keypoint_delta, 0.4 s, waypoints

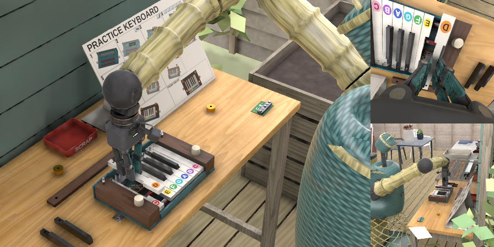R -134 954 1069, 1 100 1, -60 1 -80, 12. Camera 1049, 0 61 79, 100 0 0

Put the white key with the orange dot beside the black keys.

R423506442493501491507501509
